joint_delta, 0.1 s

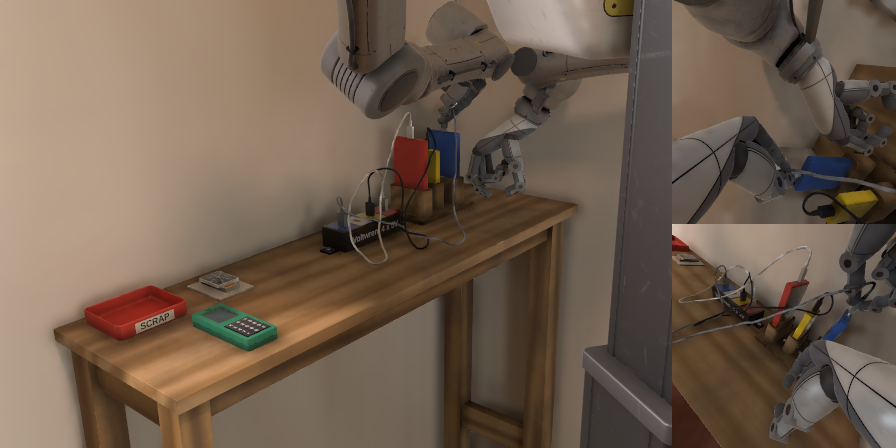R joints 48 26 -51 59 74 -55 -20, 707 -140 39, -24 1 -97, 63 76 -14, 12, tips 16 31 122, 18 71 124, 7 47 80, -11 43 71. L joints 50 0 -45 57 5 -47 -7, 804 -73 172, 52 29 -80, -53 84 -5, 0, tips 17 -43 133, 18 -59 134, 7 -48 68, -11 -46 60. Torso joints 834. Base. Camera -574 415 449, 93 -18 -31, -21 -98 -4

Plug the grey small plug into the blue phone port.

R503497500492503499495501t500500500i500500500m500500500r500500500 L501496498479501514501500t504466482i507532482m500500500r500500500
